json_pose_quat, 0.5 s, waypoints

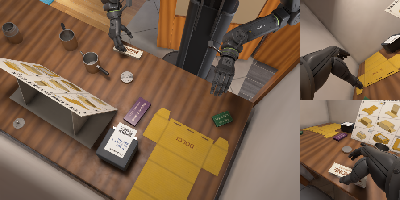R 277 -263 844, -4 58 -82, 100 7 0, 64, tips 13 1 104, 20 78 106, 5 77 105, -8 34 56, -18 33 51. L 379 154 952, 68 6 -73, -73 -6 -68, 81, tips 13 10 103, 18 -89 104, 3 -89 105, -11 -90 102, -24 -88 86. Base. Camera 867 113 1758, -38 -16 -91, -44 90 3
{"right": {"position": [0.277, -0.263, 0.844], "rotation": [0.222, -0.650, -0.697, -0.206], "gripper": 0.064, "thumb": [0.013, 0.001, 0.104], "index": [0.020, 0.078, 0.106], "middle": [0.005, 0.077, 0.105], "ring": [-0.008, 0.034, 0.056], "little": [-0.018, 0.033, 0.051]}, "left": {"position": [0.379, 0.154, 0.952], "rotation": [0.271, -0.686, 0.628, -0.247], "gripper": 0.081, "thumb": [0.013, 0.010, 0.103], "index": [0.018, -0.089, 0.104], "middle": [0.003, -0.089, 0.105], "ring": [-0.011, -0.090, 0.102], "little": [-0.024, -0.088, 0.086]}, "base": [0.000, 0.000, 0.000]}

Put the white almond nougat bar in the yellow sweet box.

{"right": {"position": [0.278, -0.266, 0.794], "thumb": [0.013, 0.002, 0.105], "index": [0.019, 0.078, 0.106], "ring": [-0.009, 0.033, 0.055], "little": [-0.018, 0.032, 0.050]}}
